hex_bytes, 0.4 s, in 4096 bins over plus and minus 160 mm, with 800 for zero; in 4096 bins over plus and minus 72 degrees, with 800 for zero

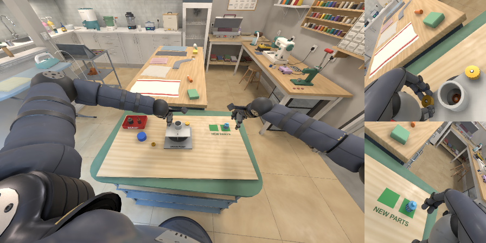R 295 484 465, 0 100 0, 12 0 99, 59, tips 14 9 124, 24 84 126, 6 83 125, -10 40 66, -21 39 59. L -75 514 490, 0 100 -1, -2 -1 -100, 15, tips 16 -32 124, 24 -61 125, 5 -63 124, -10 -41 57, -21 -40 52. Base. Head 22 46. Camera 647, 0 72 70, 100 0 0

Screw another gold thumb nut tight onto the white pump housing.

80080080080080080062E8008008008008008008008008008008008008008008008007FE8027FB7FEBBFFFF7F982C80B7FC7EB80C8007EE80A8057E27EE7F87F27EE800800800800800
